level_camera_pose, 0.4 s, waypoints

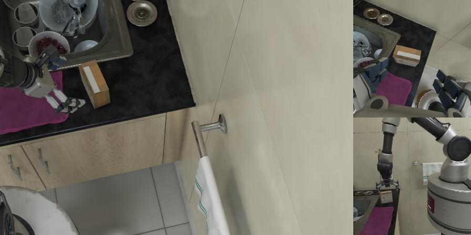R -215 1394 661, 52 82 25, 42 1 -91, 120. Camera 1543, 4 92 38, 100 -5 0
R446849415552582525542501409120

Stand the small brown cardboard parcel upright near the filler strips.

R446840404552582524542500409120
